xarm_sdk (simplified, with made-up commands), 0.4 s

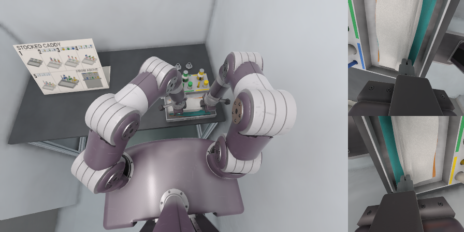R 391 -233 45, 15 1 -99, 99 1 15, 2. L 390 -63 47, 16 0 -99, -99 0 -16, 2. Base. Head -6 66. Camera 1 -8 854, 40 -4 -91, -10 -100 0
right.set_servo_cartesian([390.7, -232.9, 44.6, 171.4, -0.2, 90.8])
right.set_gripper_position(21)
left.set_servo_cartesian([390.2, -62.8, 47.0, -170.9, 0.0, -89.8])
left.set_gripper_position(17)
base.move(0.0, 0.0, 0.0)
head.move(-5.7, 65.9)

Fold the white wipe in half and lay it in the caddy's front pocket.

right.set_servo_cartesian([382.8, -232.6, 34.1, 170.4, -0.2, 90.8])
right.set_gripper_position(51)
left.set_servo_cartesian([383.2, -63.0, 36.7, -169.9, 0.0, -89.8])
left.set_gripper_position(5)
base.move(-0.1, 0.0, 0.0)
